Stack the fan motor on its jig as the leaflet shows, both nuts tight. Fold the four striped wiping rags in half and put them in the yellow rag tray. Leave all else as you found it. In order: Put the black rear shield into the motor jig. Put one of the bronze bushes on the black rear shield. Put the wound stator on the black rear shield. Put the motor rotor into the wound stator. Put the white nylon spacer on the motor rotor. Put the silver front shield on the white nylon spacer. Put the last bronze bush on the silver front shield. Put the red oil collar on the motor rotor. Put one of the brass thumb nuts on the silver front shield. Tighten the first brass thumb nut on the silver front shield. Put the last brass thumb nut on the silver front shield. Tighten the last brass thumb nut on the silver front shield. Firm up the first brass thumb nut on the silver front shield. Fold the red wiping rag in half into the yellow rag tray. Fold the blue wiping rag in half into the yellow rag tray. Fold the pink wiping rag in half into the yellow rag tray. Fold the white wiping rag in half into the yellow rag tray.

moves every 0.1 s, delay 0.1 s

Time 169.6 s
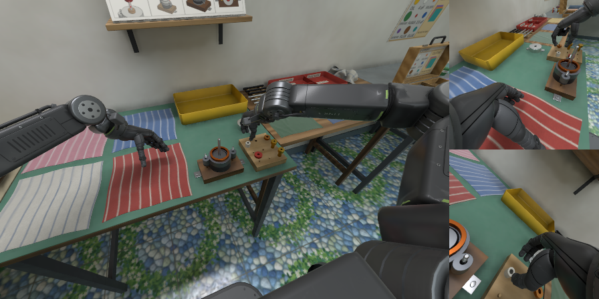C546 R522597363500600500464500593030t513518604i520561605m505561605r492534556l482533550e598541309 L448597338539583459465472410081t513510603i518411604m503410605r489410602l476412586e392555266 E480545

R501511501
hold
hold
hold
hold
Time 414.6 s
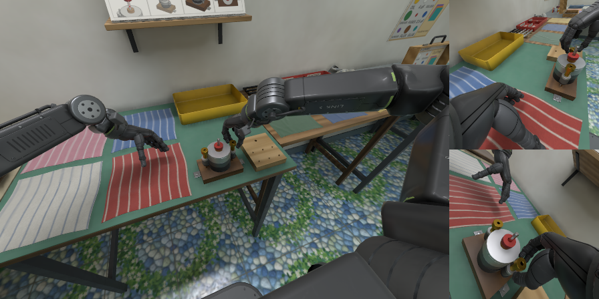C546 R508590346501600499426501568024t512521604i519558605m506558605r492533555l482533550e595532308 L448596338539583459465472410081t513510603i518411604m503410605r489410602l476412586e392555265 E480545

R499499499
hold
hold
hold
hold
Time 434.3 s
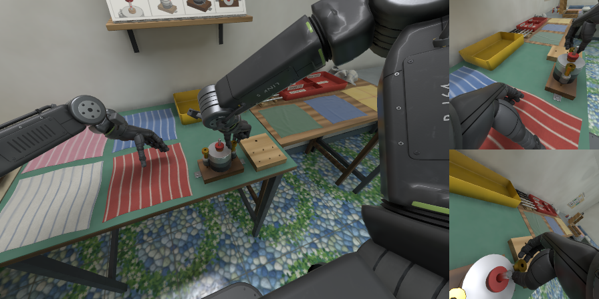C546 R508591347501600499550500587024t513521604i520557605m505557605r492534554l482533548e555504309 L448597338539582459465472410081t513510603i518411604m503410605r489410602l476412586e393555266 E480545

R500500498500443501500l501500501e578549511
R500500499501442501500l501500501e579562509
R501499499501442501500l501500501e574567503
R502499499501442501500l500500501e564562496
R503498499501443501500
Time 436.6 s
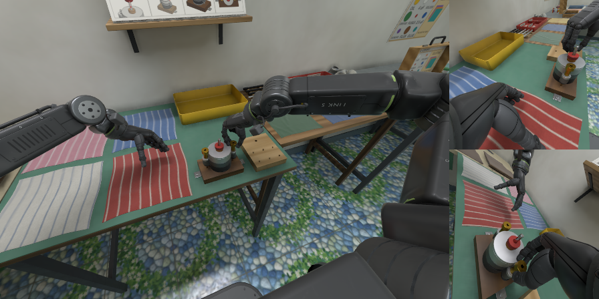C546 R507590346499600500415500552017t513522605i520551606m505553606r492534555l482533550e597535308 L448597338539582459465472410081t513510603i518411604m503410605r489410602l476412586e393555266 E480545

Rt501513496
R500500499500501500500i499493498m500492497l501500498
R500500499500507500500r500500498l500500498
R500500499500514499500t500512497r500500498
R501499499500524499500i499494498m499492497r500500498l500500498
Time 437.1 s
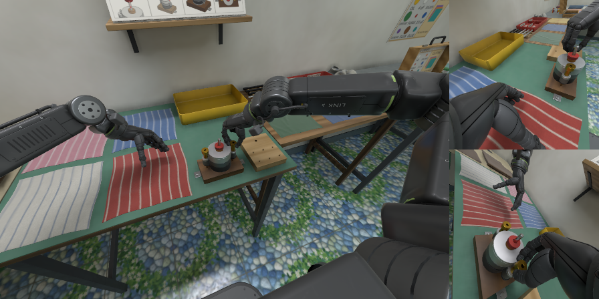C546 R507591346499600500417500555014t514524604i520550605m506552606r492534552l482533547e597535308 L448597338539582459465472410081t513510603i518411604m503410605r489410602l476412586e392555266 E480545

R501499499500531499500e490489504
R501499499500536500500t501514496i498494498m499490496r500500498l500501498
R501500500501538500500t501515495i498493497r500500498
R501500500501539500500t502517495i498492497m499488495l500501498
R501499500501539500500r500501498
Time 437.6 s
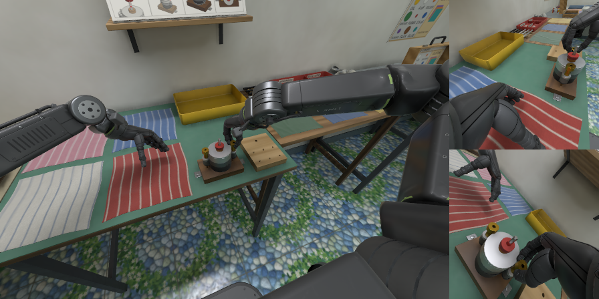C546 R507590346500600499446501584014t513525604i520550605m505553606r492534549l482534544e594531309 L448597338539582459465472410081t513510603i518411604m503410605r489410602l476412586e393555266 E480545

R501499499500539500500l500501499e470486513
R501499499500539500500
R501500499500539500500e462476510
R501500499501539499500t500516494r499501499e457469507
R501499499501539499500e452463502
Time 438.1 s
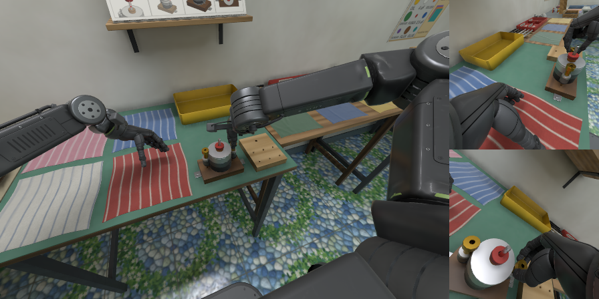C546 R507591346499600499495501600013t514525604i520550605m505552606r492535547l482535543e583526314 L448597338539582459465472410081t513510603i518411604m503410605r489410602l476412586e393555265 E480545

R502499499500539499500e450463499
R502499499500539499500e448465496
R502499498500540499500e447467493
R502499498500540499500e447471491
R502499498500539500500e449475489
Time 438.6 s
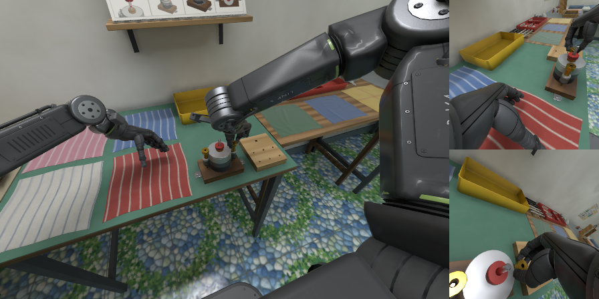C546 R508591346500600499546501589013t513525604i520550605m505552606r491536547l482535543e565512313 L448597338539582459465472410081t513510603i518411604m503410605r489410602l476412586e393555265 E480545

R502499498500535500500e454480489
R502499498500529500500e461485490
R502499498500519500500
hold
hold
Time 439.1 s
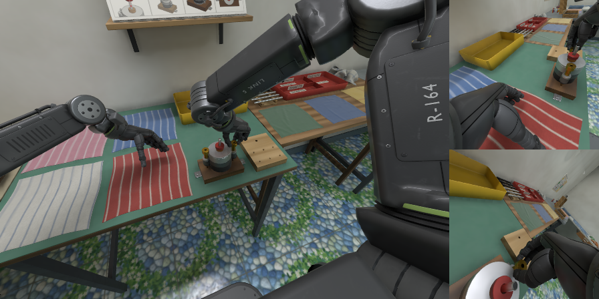C546 R508590347500600500577500564013t513525604i520550605m505552606r491536547l482535543e549504309 L448596338539582459465472410081t513510603i518411604m503410605r489410602l476412586e393555265 E480545

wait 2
Rt500513496i499494498m500492496
Rt500504499i499498499m500497499
R501499497500500500500t500499500i500501500m500501500
Rt500499500i500501500m500501500
Rt500499500i500502500m500502500
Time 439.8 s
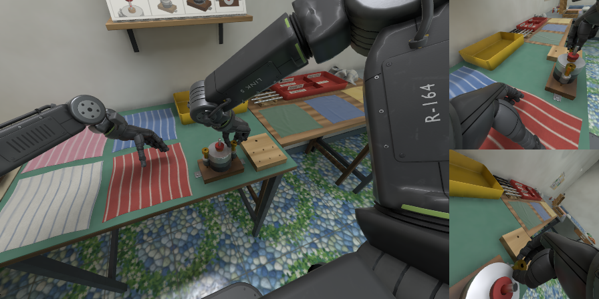C546 R508590346500600500578500562017t514523604i521551605m505553606r491536547l482535543e548504309 L448596338539582459465472410081t513510603i518411604m503410605r489410602l476412586e393555265 E480545

Rt500498500i500502500m500502500
R500500499t500497500i499503500m500503500
hold
Rt500499500
Rt500501500i500501500m500502500r500500501l500500501
R501500499500498500500t499501500i500502500r500500503l501498502
R501500499500490500500r500499503l500498505
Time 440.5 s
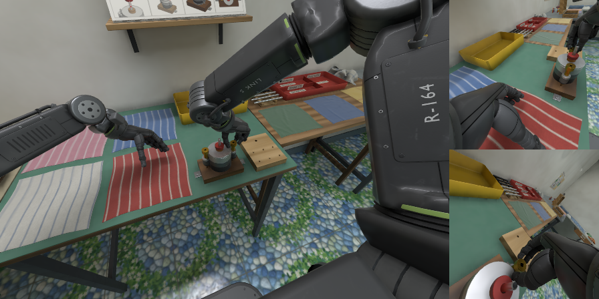C546 R508590346500600500578500562023t514520604i520555606m505557606r491535547l482535543e548504309 L448596338539582459465472410081t513510603i518411604m503410605r489410602l476412586e393555266 E480545

R501499499500479500500m500500499r500499505l500499503
R500499499500465500500l500500502
R500499499500454500500r500500503l501500501
R500500499500447500500l501500501e554513503
R500500498500444500500r500500502l500500501e569531510
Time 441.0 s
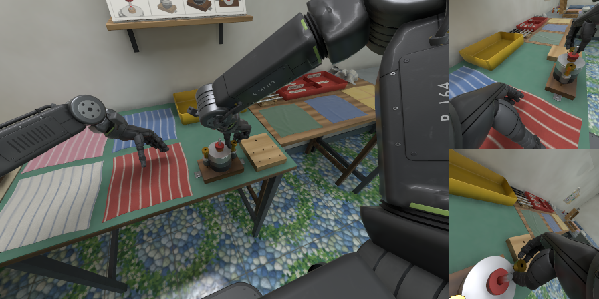C546 R508590347500600500561500579024t513521604i520557606m505558605r491534552l482533547e554503308 L448596338539582459465472410081t513510603i518411604m503410605r489410602l476412586e393555266 E480545

R499499498500442501500l500500501e579548512
R500499499500442501500l500500501e580560509
R501499499500442501500r500500501l500500501e575567504
R502499499501443501500l500500501e564563497
R502499500501443501500
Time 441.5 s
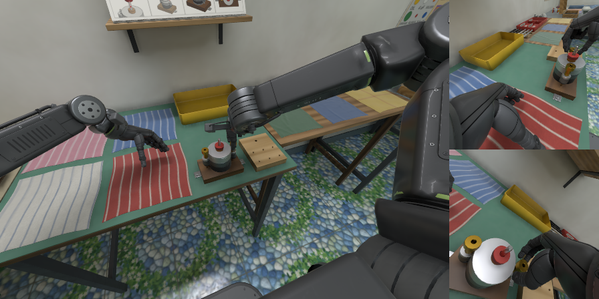C546 R507591346501600498483502599024t513521604i520557606m505558605r491534555l482533549e581519311 L448597338539583459465472410081t513510603i518411604m503410605r489410602l476412586e392555266 E480545

R502499500501444502500l501500501
R501498499501449502500
R499498498501457502500
R497498497501471502500
hold
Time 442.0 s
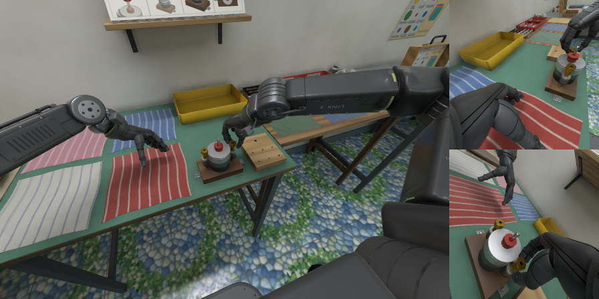C546 R508591346501600500423501564024t513521604i518557605m505558605r491534555l482533550e595533308 L447596338539583459465472410081t513510603i518411604m503410605r489410602l476412586e392555265 E480545

R499499499500493501500
hold
hold
hold
hold
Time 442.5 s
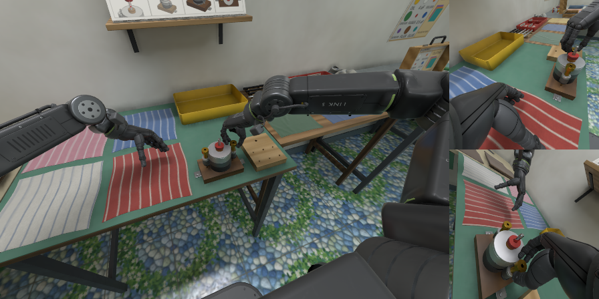C546 R507590346500600500415500552024t513521604i520557605m505558605r491534555l482533550e597534308 L448596338539582459465472410081t513510603i518411604m503410605r489410602l476412586e392555266 E480545

Rt500502500i500497500m501498500
Rt500504500i500494500m501496500
Rt500504500m500496500
Rt500504500i500494500m500496500
Rt500499500i500499500m500495500
Rt500504499i499497499m500499499
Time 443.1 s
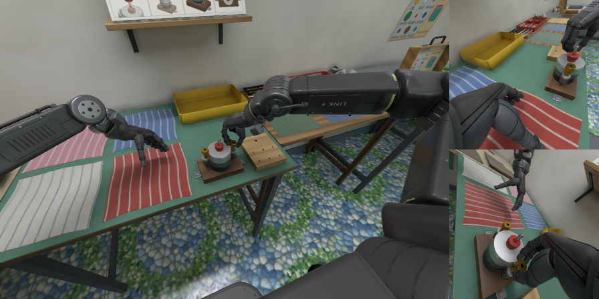C546 R507590346500600500415500552017t513523605i520552606m505554605r491534555l482533550e597534308 L448596338539582459465472410081t513510603i518411604m503410605r489410602l476412586e392555266 E480545

Rt501511497i499494498m500496498r500500498l500500499
Rt501517495i498492497m499494497l500500498
R500499498500501500500t501513496m500495498r500500498
R500499499500507500500t501513496m500494498r500500498l501500498
R500499499500515500500m500494498r500500498l501500498
R500499499500524500500i499492498r500500498
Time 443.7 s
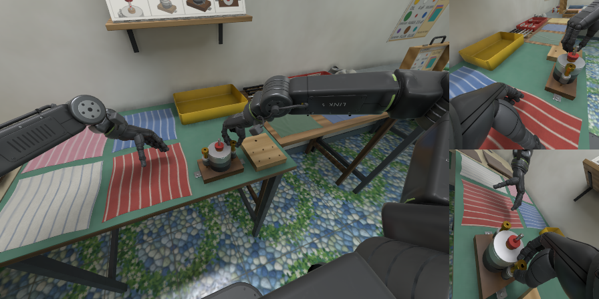C546 R507590346500600500416500555015t513525604i519551605m506553605r491534553l482533548e597534308 L448596338539582459465472410081t513510603i518411604m503410605r489410602l476412586e392555266 E480545

R500499499500531499500t501514496r500500498l500500498e492497506
R500499499500536500500t502512497i499493498r500500498l500500498
R500499500500538500500r500500498
R500499500501539500500
R500499500501539500500r500501498l500501498e474486513
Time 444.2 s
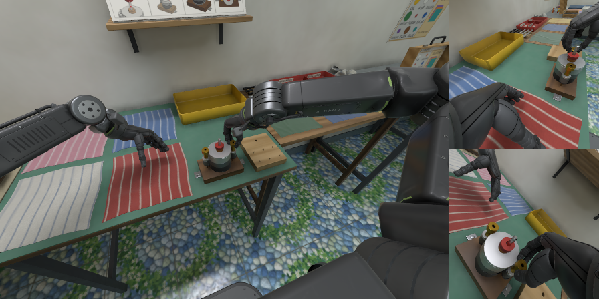C546 R507591346500600499446501584015t511525604i520551606m505554605r492534550l482533545e594533310 L448597338539582459465472410081t513510603i518411604m503410605r489410602l476412586e393555266 E480545

R500499499501539500500t503512497e469481512
R500499499501539500500r500501498
R500499499500539500500r500501499l500501499e462475510
R501500499500539499500e457468507
R501500499500539499500e453463503
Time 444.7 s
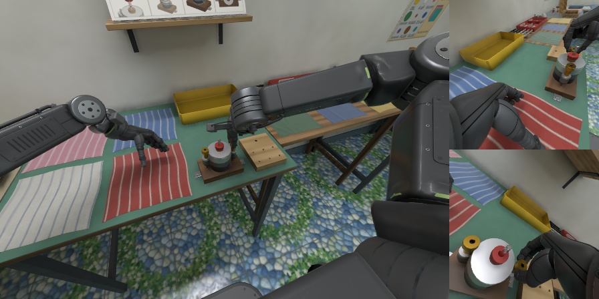C546 R507590346499600499490500600015t511525604i520551606m505554605r492535548l482534543e583527314 L448596338539582459465472410081t513510603i518411604m503410605r489410602l476412586e393555266 E480545

R501499499500539499500e450462499
R501499499501539499500t505512496i499492497r500501499e449464496
R502499499501540499500e448467493
R501499499501540499500e448471492
R501499499500539500500t504511497i498493498e449475490
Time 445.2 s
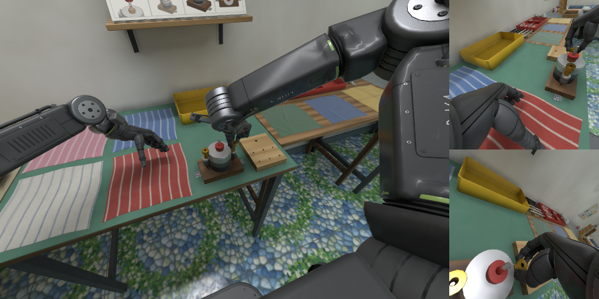C546 R508591346500600499546501589014t512525604i521551605m505554605r492536547l482535542e565513314 L448597338539582459465472410081t513510603i518411604m503410605r489410602l476412586e393555266 E480545

R501499499500534500500e454480490
R501499499500529500500e462484490
R501499499501519500500t505512496i498492497
Rt505513496m499493497
Rt506515495i498491497m499492497
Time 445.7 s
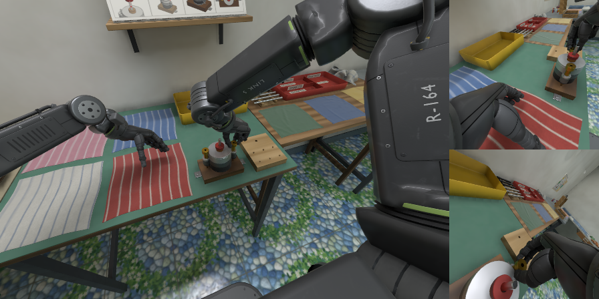C546 R508591346500600500577500564014t512525604i521551605m505553605r492536547l482535542e550505310 L448597338539582459465472410081t513510603i518411604m503410605r489410602l476412586e393555265 E480545

Rt506517495i497490497
hold
hold
Rt503509497i499495498m500496498
Rt500500499i501500500m500499500
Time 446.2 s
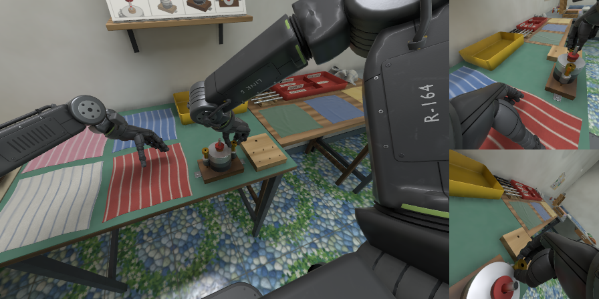C546 R508591346500600500578500563015t511525604i521551606m505553605r492536547l482535542e548504309 L448597338539582459465472410081t513510603i518411604m503410605r489410602l476412586e393555265 E480545

Rt500499500i501501500m500501500
Rt500498500i500501500m500502500
Rt500498500i500502500m500503500
Rt500498500i500503500m500503500
Rt500498500i500503499m500502500
Rt501500500r500500501l500500501
Rt501500500i499503500r500499504l500499503
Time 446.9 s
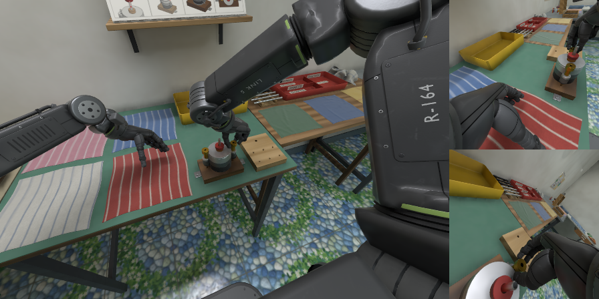C546 R508591346500600500578500563022t511521604i521555605m505557605r492536547l482535542e548504309 L448597338539582459465472410081t513510603i518411604m503410605r489410602l476412586e393555266 E480545

Rr500499503l501497503
R501499499500495500500m501501500r500498505l500499503
R501499499500485500500r500500503
R501499499500472500500r499501503l500500502
R500500499500459500500r500500502
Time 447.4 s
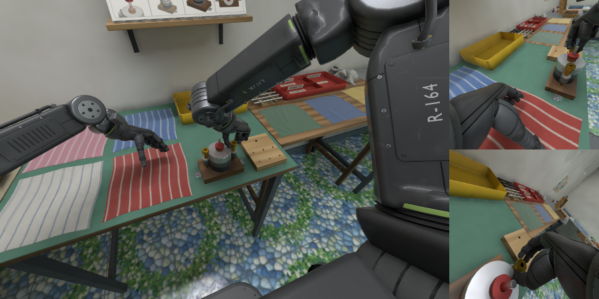C546 R508591346500600500573500569024t512522604i520558606m505558605r492535552l481534546e549504309 L448597338539582459465472410081t513510603i518411604m503410605r489410602l476412586e393555266 E480545

R500500499500450500500r500500502e544505499
R500500498500445500500l500500501e561522506
R499499498500443500500r500499501l500500501e574540511
R500499498500442501500l500500501e580556511
R500499499500442501500r500499501l500500501e578564506
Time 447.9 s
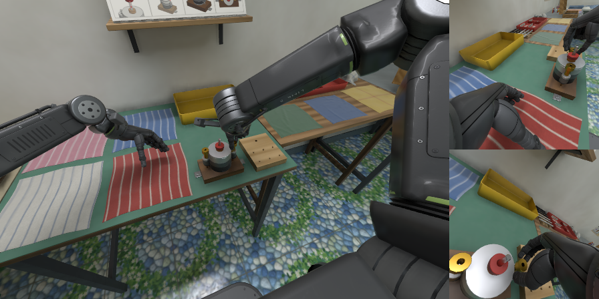C546 R507591346501600499522501598024t512522604i520558606m506558605r492535554l482533548e567508310 L448597338539582459465472410081t513510603i518411604m503410605r489410602l476412586e393555266 E480545

R501499499501442501500l501500501e570567500
R502499499501443501500l501500501
R503499500501443501500
R502498500501446502500t501499500l500500501
R500498499501452502500i501498499
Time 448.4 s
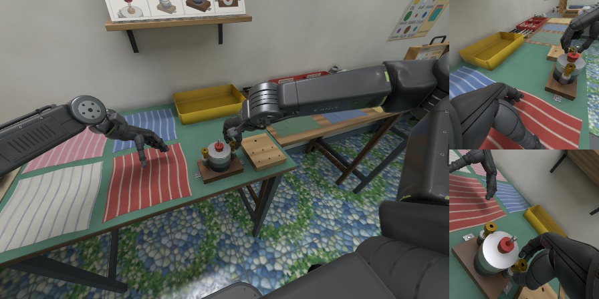C546 R507591346502600499441502581025t512522604i519560606m506558605r492534555l482533549e591529310 L448597338539583459465472410081t513510603i518411604m503410605r489410602l476412586e392555265 E480545

R498498498501464502500i501497499
R497498497501478502500i502498499
Ri501500500
hold
hold
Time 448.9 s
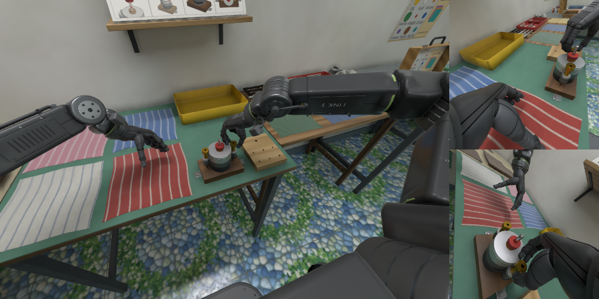C546 R507591346500600500415500553024t513521604i520557605m506558605r492534555l482533550e597534308 L448597338539583459465472410081t513510603i518411604m503410605r489410602l476412586e393555266 E480545

hold
hold
Rt500503500i500496500m500495500
hold
Rt500503500i500496500m500495500
Rt500503500i500496500m500495500
